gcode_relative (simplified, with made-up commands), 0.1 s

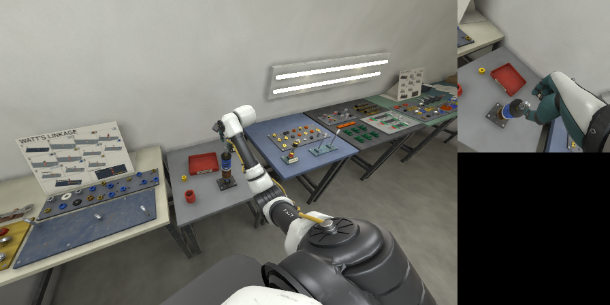R 559 -340 333, 3 1 -100, 100 -4 3, 23, tips 15 20 124, 15 71 125, 6 44 75, -10 40 66, -21 39 59. Base. Head -32 43. Camera 63 -48 807, 62 -39 -68, -53 -85 0

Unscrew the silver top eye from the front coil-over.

G91 G1 X0.0 Y-0.8 Z-8.6 A-0.3 B0.4 C-1.8 S23.0
M100 (ring) 1.0 -0.9 0.8
